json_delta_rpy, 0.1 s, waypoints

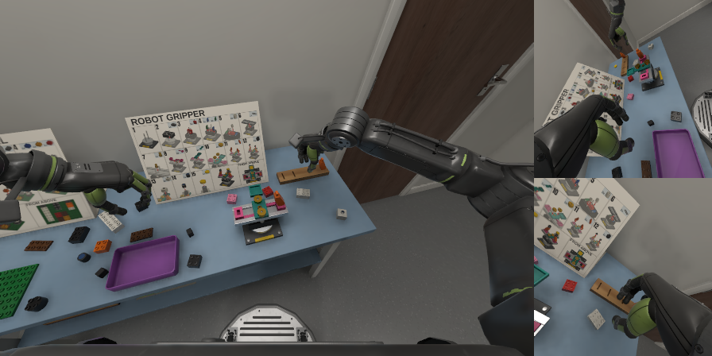R 525 -125 984, -1 -2 -100, 97 25 -2, 29, tips 15 25 124, 24 69 125, 6 69 125, -10 40 66, -22 39 60. L 338 306 1037, 0 0 -100, -64 77 0, 31, tips 15 -24 124, 24 -70 126, 6 -70 125, -10 -40 66, -21 -39 59. Base. Head 0 49. Camera 100 1 1403, 66 0 -75, 0 -100 0

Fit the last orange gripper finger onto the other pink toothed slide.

{"right": {"position": {"x": 67.0, "y": -61.6, "z": -27.1}, "rotation": {"roll": 0.2, "pitch": -0.2, "yaw": -0.5}, "thumb": {"thumb_x": 0.1, "thumb_y": 0.0, "thumb_z": 0.0}, "index": {"index_x": 0.0, "index_y": 0.1, "index_z": 0.0}, "middle": {"middle_x": 0.0, "middle_y": 0.1, "middle_z": 0.0}, "ring": {"ring_x": -0.1, "ring_y": 0.3, "ring_z": -1.4}, "little": {"little_x": 0.4, "little_y": 0.1, "little_z": -0.5}}, "left": {"position": {"x": 0.2, "y": -0.2, "z": 0.6}, "rotation": {"roll": 0.1, "pitch": -0.1, "yaw": 0.0}, "grip": 0.33, "thumb": {"thumb_x": 0.6, "thumb_y": 0.0, "thumb_z": 0.3}, "index": {"index_x": 1.2, "index_y": -0.9, "index_z": 0.0}, "ring": {"ring_x": 0.0, "ring_y": -0.1, "ring_z": 0.1}, "little": {"little_x": 0.4, "little_y": -0.5, "little_z": -0.4}}, "base": {"forward": 0.3, "left": -0.5, "turn_left": 0.0}, "head": {"pan": -0.1, "tilt": -0.1}}
